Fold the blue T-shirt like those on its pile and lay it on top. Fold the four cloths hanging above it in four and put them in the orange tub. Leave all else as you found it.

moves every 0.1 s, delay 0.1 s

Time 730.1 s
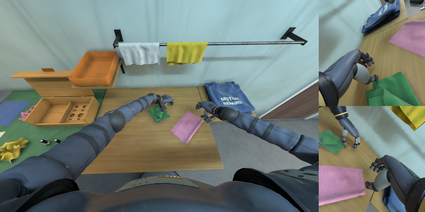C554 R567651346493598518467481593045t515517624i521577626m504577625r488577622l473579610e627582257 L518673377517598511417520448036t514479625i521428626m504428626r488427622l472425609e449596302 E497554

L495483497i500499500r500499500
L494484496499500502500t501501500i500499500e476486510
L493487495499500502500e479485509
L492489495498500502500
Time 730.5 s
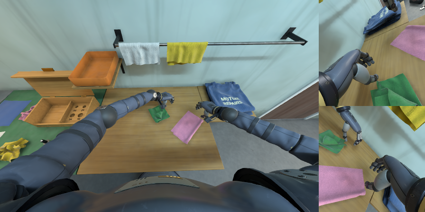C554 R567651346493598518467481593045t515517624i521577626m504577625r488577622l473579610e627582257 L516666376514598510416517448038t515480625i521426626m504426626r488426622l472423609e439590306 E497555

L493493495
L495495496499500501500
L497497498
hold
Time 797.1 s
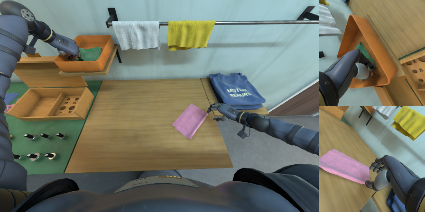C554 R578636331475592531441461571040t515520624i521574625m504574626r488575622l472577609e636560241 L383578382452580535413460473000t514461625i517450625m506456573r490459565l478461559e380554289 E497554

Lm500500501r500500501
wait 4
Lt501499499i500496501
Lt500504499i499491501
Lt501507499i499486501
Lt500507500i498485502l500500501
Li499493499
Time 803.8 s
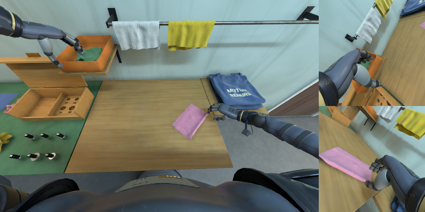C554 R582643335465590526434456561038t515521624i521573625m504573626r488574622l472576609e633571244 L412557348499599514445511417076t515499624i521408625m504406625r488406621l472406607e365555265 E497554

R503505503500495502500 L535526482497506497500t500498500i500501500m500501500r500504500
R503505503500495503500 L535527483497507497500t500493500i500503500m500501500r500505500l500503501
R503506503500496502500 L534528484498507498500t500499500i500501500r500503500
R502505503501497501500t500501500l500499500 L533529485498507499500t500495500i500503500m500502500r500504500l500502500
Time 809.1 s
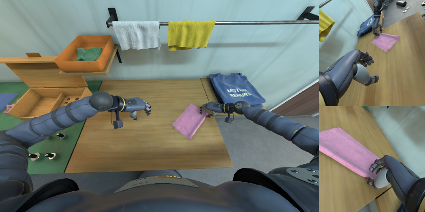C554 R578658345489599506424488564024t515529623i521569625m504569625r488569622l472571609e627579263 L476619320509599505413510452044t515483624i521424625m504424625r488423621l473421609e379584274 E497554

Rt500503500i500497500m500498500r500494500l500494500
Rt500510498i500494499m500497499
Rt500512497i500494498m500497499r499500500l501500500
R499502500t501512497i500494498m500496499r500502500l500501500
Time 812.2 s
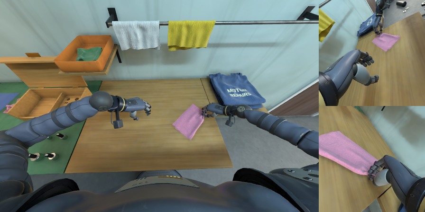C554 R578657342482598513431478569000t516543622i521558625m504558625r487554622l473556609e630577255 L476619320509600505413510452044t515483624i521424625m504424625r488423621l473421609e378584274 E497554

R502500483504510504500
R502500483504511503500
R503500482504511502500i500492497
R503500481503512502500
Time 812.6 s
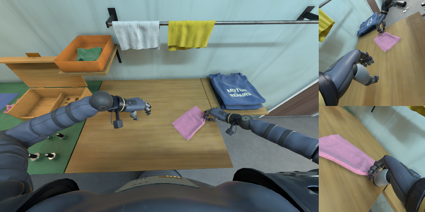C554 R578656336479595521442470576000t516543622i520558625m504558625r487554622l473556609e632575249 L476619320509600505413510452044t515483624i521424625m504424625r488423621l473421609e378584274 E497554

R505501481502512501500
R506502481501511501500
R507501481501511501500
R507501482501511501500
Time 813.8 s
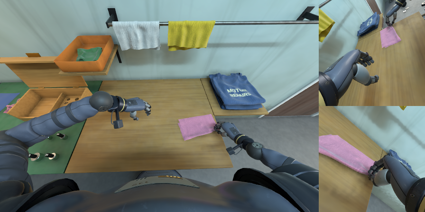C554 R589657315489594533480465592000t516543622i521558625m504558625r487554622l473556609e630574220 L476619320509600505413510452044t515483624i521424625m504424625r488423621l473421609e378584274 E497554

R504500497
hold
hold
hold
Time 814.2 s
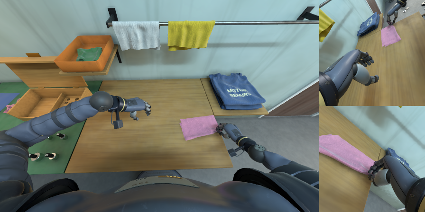C554 R591657314490594533483465592000t516543622i521558625m504558625r487554622l473556609e629574217 L476619320509600505413510452044t515483624i521424625m504424625r488423621l473421609e378584274 E497554

R501500498502501500500
R503500495504501500500
R506500493506502501500
R509501491508503502500
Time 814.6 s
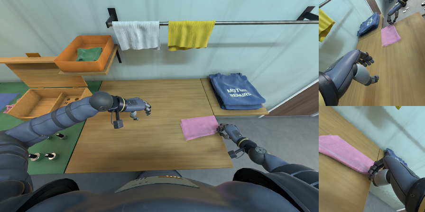C554 R593657312490592539484460590000t516543622i521558625m504558625r487554622l473556609e623580208 L476619320509600505413510452044t515483624i521424625m504424625r488423621l473421609e378584274 E497554

R509502489508503502500
R509502488508504501500
R509502489508504501500
R508503490507503501500e445533479
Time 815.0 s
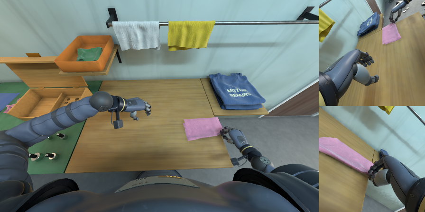C554 R596657309490587548490451586000t516543622i521558625m504558625r487554622l473556609e607593195 L476619320509600505413510452044t515483624i521424625m504424625r488423621l473421609e378584274 E497554

R507503491506503500500e454526487
R506502492506503500500
R505502493504503501500
R503501496503502501500
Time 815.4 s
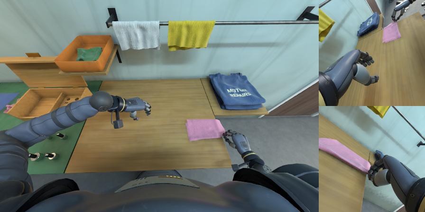C554 R600658305492582557494443582000t516543622i521558625m504558625r487554622l473556609e587604188 L476619320509600505413510452044t515483624i521424625m504424625r488423621l473421609e378584274 E497554

R501501498
hold
R500500500
hold
Rt501509497
Rt500505499i500495498m500498499r500502500l499502500
Rt500496502i500500499m500501500r500506500l499506500
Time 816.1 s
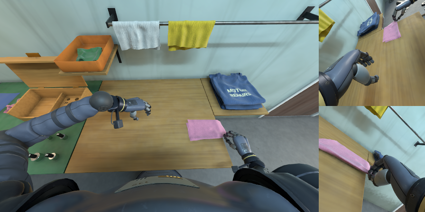C554 R600658304492581558495442581000t516543622i521558625m504558625r487554622l473556609e583606188 L476619320509600505413510452044t515483624i521424625m504424625r488423621l473421609e378584274 E497554

Rt499490502i500503500m500503500r500508500l500506500
Rt499489502m500503500l500506500
hold
Rt500494500i500504500m500504500r500504500l500505500
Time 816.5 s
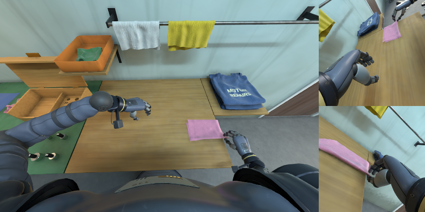C554 R600658304492581558495442581012t515534624i521560625m504561625r487561622l472563609e583606188 L476619320509600505413510452044t515483624i521424625m504424625r488423621l473421609e378584274 E497554

Rt500495500i500505500m500504500r500504500l500505500
hold
hold
Rt500496500i500504500m500505500r500505500l500504500
Rt500496500
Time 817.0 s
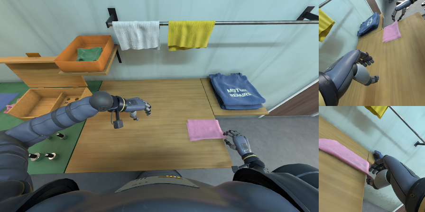C554 R600658304492581558495442581022t515528624i521566625m504565625r487566622l472568609e583606188 L476619320509600505413510452044t515483624i521424625m504424625r488423621l473421609e378584274 E497554

hold
hold
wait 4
R501500496t500499500i500501500m500501500r500501500l500502500
R502500492500499500500t500496500i500504500m500504500r500504500l500504500
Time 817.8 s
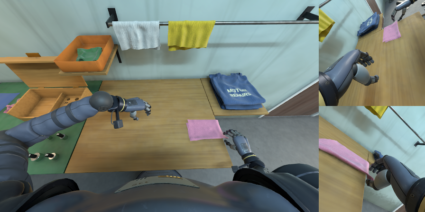C554 R600658304492581558495442581029t515525624i521569625m504569625r487570622l472571609e583606188 L476619320509600505413510452044t515483624i521424625m504424625r488423621l473421609e378584274 E497554

R504500487500497500500
R507501485500496500500t500495500i500504500m500504500r500504500l500504500
R509500488500493500500
R509499493500489500500i500502500m500502500r500502500l500503500
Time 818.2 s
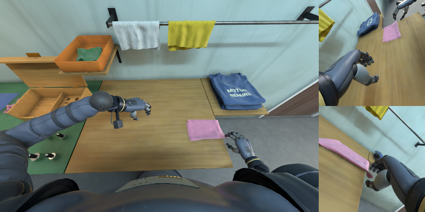C554 R602658299489581558491442581038t514520624i521573625m504574625r487575622l472576609e583604186 L476619320509599505413510452044t515483624i521424625m504424625r488423621l473421609e378584274 E497554

R509499497500488500500
R509499499500488500500t501498500i500502500m500501500r500501500
R507499500500489500500m500501500
R506499500500491500500r500501500
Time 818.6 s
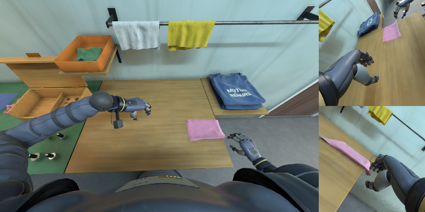C554 R605658297481581555478441578041t515519624i521575625m504575625r487576622l472578609e589603188 L476619320509599505413510452044t515483624i521424625m504424625r488423621l473421609e378584274 E497554

R505499500500493500500
R503499500500495500500
R502500500
hold
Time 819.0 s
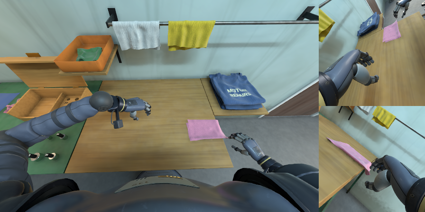C554 R607658297475581553470441575044t515517624i521576625m504576625r487577622l472578609e594603192 L476619320509600505413510452044t515483624i521424625m504424625r488423621l473421609e378584274 E497554

hold
hold
R502499501500497499500t500499500i500501500m500501500r500501500l501502500
R504497503499493499500t500497500i500503500m500503500r500503500l501503500
R507496505499488499500l500503500
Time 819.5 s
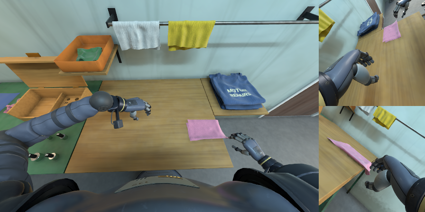C554 R607658297474581552468442575044t515517624i521576625m504576625r487577622l472579609e595602193 L476619320509599505413510452044t515483624i521424625m504424625r488423621l473421609e378584274 E497554

R508495507500485499500t500497500i500503500m500503500r500503500l500503500
R508495508500484499500
R506495508500484499500t500497500i500503500m500503500r500503500l500503500
R505496508499485499500
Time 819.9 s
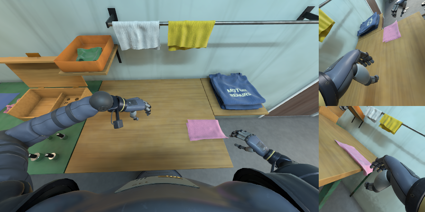C554 R610656299465582546453443567051t515514624i521580625m504580625r487580622l473583610e605600201 L476619320509599505413510452044t515483624i521424625m504424625r488423621l473421609e378584274 E497554

R503498509499484499500t500497500i500503500m500503500r500503500l500503500
R502499510500484500500e515500532
R500500511500484500500t500497500i500503500m500503500r500503500l500502500e512502533
R498500512500484500500
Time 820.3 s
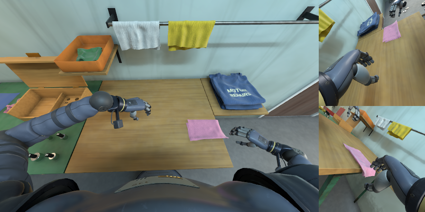C554 R611655303455582535436443552057t515511624i521583625m504583625r487584622l472586610e615599217 L476619320509599505413510452044t515483624i521424625m504424625r488423621l473421609e378584274 E497554

R497500512500484500500t500497500i500503500m500503500r500503500l500502500
R496501512501485500500
R496502513501485500500t500497500i500503500m500503500r501503500l500502499
R494502514501484500500
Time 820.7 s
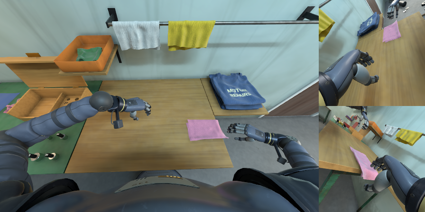C554 R610655308449582525427443537063t515508624i521586625m504586625r487586622l472589609e618599228 L476619320509600505413510452044t515483624i521424625m504424625r488423621l473421609e378584274 E497554

R493502515501484500500t500497500i500503500m500503500r500503500l500503499
R492503515500484500500
R492503514500484501500t500497500i500502500m500502500r500502500l500505498
R490506513500485502500
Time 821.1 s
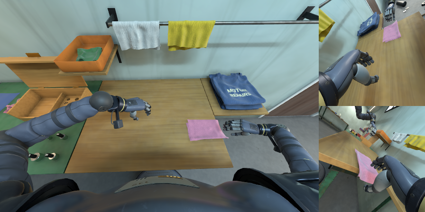C554 R607656313444581513421442518068t515505624i521589625m504589625r487589622l472590609e618600246 L476619320508600505413510452044t515483624i521424625m504424625r488423621l473421609e378584274 E497554

R488509512500487502500t500498500i500502500m500502500r500502500l500502499
R488511511500489502500
R490510508500492503500t500499500
R492508505500495502500
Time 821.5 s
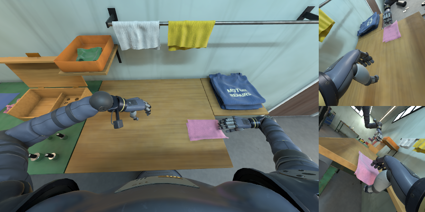C554 R601660319439579501421439501073t515503624i521591625m504591625r487592622l473589609e610601268 L476619320508600505413510452044t515483624i521424625m504424625r488423621l473421609e378584274 E497554

R495506503500496501500
R497503502
hold
R500500500500500500500
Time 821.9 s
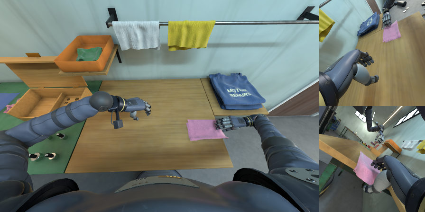C554 R599662320437578498422437497073t515503624i521591625m504591625r487592622l473589609e608601274 L476619320509600505413510452044t515483624i521424625m504424625r488423621l473421609e378584274 E497554

hold
hold
R498502500t500499500i500501500m500501500r500501500l499505498
R496503499t500497500i500503500m500503500r500503500l499506498
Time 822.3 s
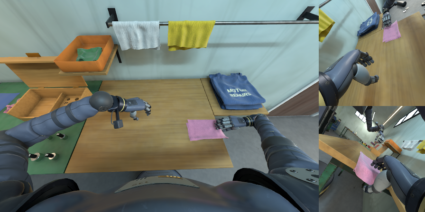C554 R599662320437578498422437497073t515503624i521591625m504591625r487592622l473589609e608601274 L476619320509600505413510452044t515483624i521424625m504424625r488423621l473421609e378584274 E497554

R494504499l499506498
R493504500t500497500i500503500m500503500r500503500l499505498
R491503500t500497500l500503499
R490502499i500502500m500502500r500502500l500502499
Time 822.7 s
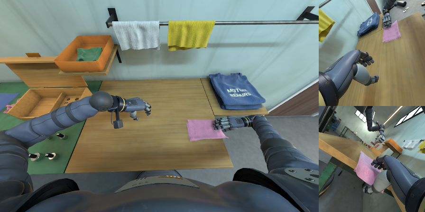C554 R597664320437578498422437497079t515500624i521594625m504594625r487595622l472595607e607602273 L476619320509600505413510452044t515483624i521424625m504424625r488423621l473421609e378584274 E497554

R490501499
R491500499
R491499500
R491497500t500502500i500498500r500497500
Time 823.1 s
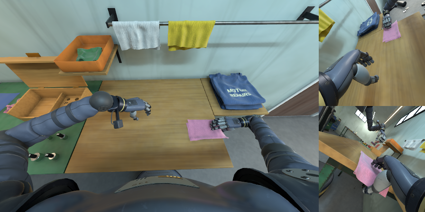C554 R592664319437578498422437497083t515498624i521596625m504596625r487596622l472597606e608605267 L476619320509600505413510452044t515483624i521424625m504424625r488423621l473421609e378584274 E497554

R494495499t500507501i500496501m500498500r500493500l500495502
R497492499t500504500i500496500m500496500r500498500l500501500
R500493500t500504500m500499500r500496500l500495502
R503495500t501508500i500496500m500498500r500497500l500496502
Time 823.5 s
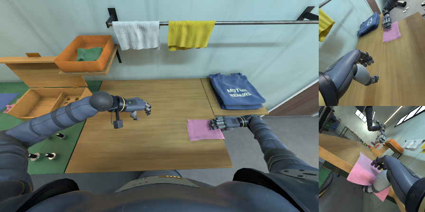C554 R590662319437578498422437497076t515502625i521592626m504594625r487592622l472594607e609605264 L476619320509600505413510452044t515483624i521424625m504424625r488423621l473421609e378584274 E497554

R505496500t500501500i500499500r500495499l500497501
R506496501t500505500i500496500m500497500r500495500l500495501
R505496500t500510500i500493500m500495500r500496500l500496501
R505496500l500498500
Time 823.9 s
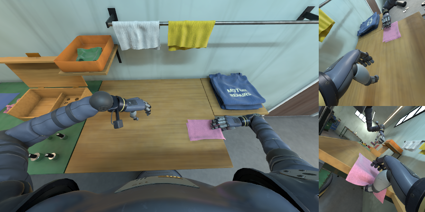C554 R592660319437578498422437497068t515507625i521588625m504591625r487586622l473587610e610604264 L476619320509600505413510452044t515483624i521424625m504424625r488423621l473421609e378584274 E497554

R505497500t500501500i500497500r500498500l500502499
R505497500t500499500i500496500m500495500r500496500l499502499
R504497500m500495500l499503498
R504497501t500503500i500495500m500495500r500495500l499499498
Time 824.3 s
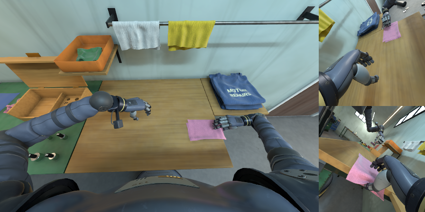C554 R594659319437578498422437497058t515512625i521583625m504587625r487584622l473583611e610603264 L476619320509600505413510452044t515483624i521424625m504424625r488423621l473421609e378584274 E497554

R504498500m500495500l499498498
R504498500t500504500i500495500m500495500r500495500l499495498
R504498500t500504500m500495500l500498499
R504499500t500504500i500496500m500495500r500495500l500496500
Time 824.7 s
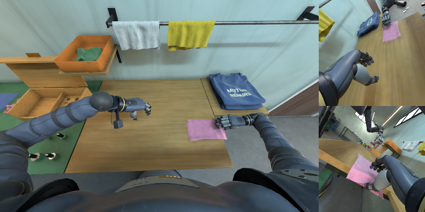C554 R596658320437578498422437497049t515515625i521578625m504580625r487578622l472580609e611602265 L476619320509600505413510452044t515483624i521424625m504424625r488423621l473421609e378584274 E497554

R503499500t500504500i500497500m500495500
R502499500m500499500r500495500l500494500
Rt500508498i500495499m500498499r500495500l500495500
Rt500503500i500498500m500499500
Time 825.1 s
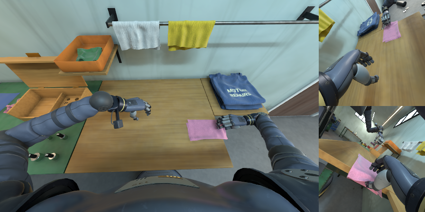C554 R597658320437578498422437497039t515520625i521573625m504575625r488573622l472575609e611602266 L476619320509600505413510452044t515483624i521424625m504424625r488423621l473421609e378584274 E497554

Rt499500500i499500500m500497500r500502500l500502500
Rt500501500i500499500m500499500r500498500l500498500
R501500500t500498500i500501500m500499500r500503500l500502500
hold
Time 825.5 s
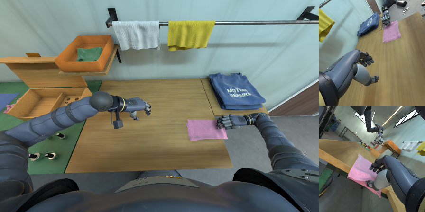C554 R597658320437578498422437497034t515523624i521571625m504573625r488570622l472572609e611602266 L476619320509600505413510452044t515483624i521424625m504424625r488423621l473421609e378584274 E497554

hold
Rt500499500
hold
Rt500499500i500501500l500501500
R500499500501501502500
R501499499503503504500t500498500i500502500m500502500r500502500l500503500
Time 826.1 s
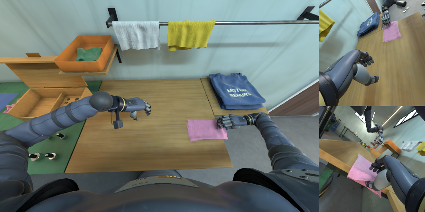C554 R598657320436577499423436497037t515521624i521573625m504573625r487573622l472575609e611602266 L476619320509600505413510452044t515483624i521424625m504424625r488423621l473421609e378584274 E497554

R501499499504505505500
R502499498505506506500t500497500i500503500m500503500r500503500l500503500
R502499498506506507500
R501500498506506508500t500497500i500503500m500503500r500503500l500503500
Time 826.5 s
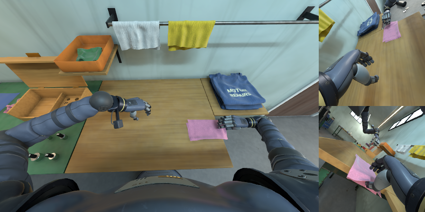C554 R598657319431572508428431498042t515519624i521575625m504575625r487576622l472578609e611603264 L476619320509600505413510452044t515483624i521424625m504424625r488423621l473421609e378584274 E497554

R501500499506506508500
R501500499506506507500t500497500i500503500m500503500r500503500l500503500
R501499499505506506500i500502500
R501499498504505506500
